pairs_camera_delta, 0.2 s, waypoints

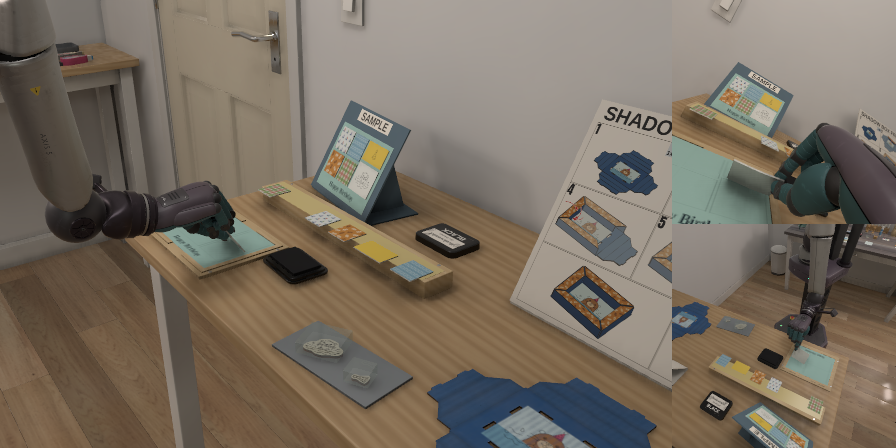R -170 10 1109, 48 53 70, 71 -70 4, 0, tips 15 40 124, 17 52 125, 6 45 63, -10 43 55, -22 42 51. Base. Camera 533, -2 -90 -43

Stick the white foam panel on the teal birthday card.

position x=-6 y=+14 z=+1 rotation rx=-0.9 ry=-0.8 rz=+1.8 thumb thumb_x=+4 thumb_y=+9 thumb_z=-3 index index_x=+1 index_y=-9 index_z=-3 ring ring_x=+0 ring_y=+0 ring_z=+0 little little_x=+1 little_y=-1 little_z=+1 | base forward=+0 left=+0 turn_left=+0.0
